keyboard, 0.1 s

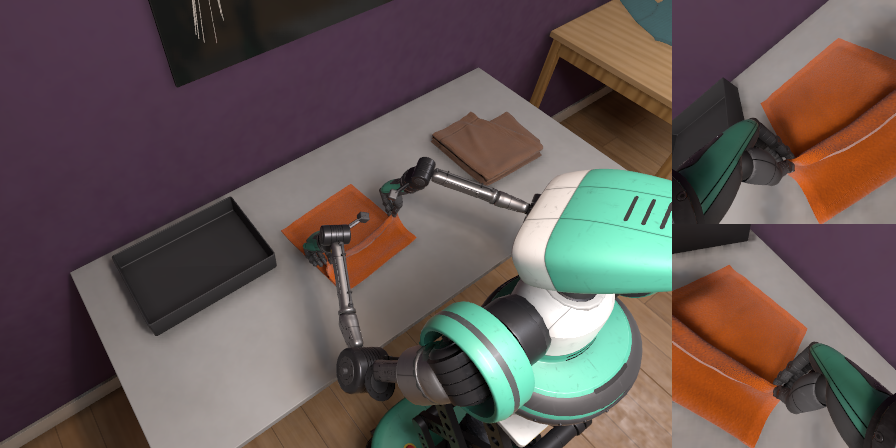R 166 1202 943, 9 98 -18, -68 19 71, 0, tips 16 38 124, 22 50 126, 3 50 124, -13 47 122, -28 49 110. L -26 1206 777, 15 98 -12, 59 -19 -78, 0, tips 16 -40 125, 22 -53 126, 4 -48 125, -13 -47 122, -28 -49 109. Base. Camera 1279, 0 80 60, 100 0 0

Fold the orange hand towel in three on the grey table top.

R> a2 f6 w3 L> a2 f6 w2 k1 l1
